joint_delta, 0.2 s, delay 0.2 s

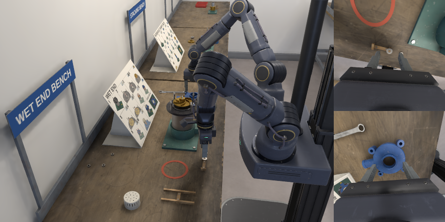R joints 41 33 18 101 -40 46 -83, 423 -407 80, 0 0 -100, -99 10 0, 76. L joints 4 45 28 128 -69 41 -88, 327 92 60, 0 0 -100, 16 -99 0, 52. Torso joints 527. Base. Camera 269 1134 888, 17 -84 -52, -98 -18 -3

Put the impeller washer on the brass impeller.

L487536475504444480509500 B500500500
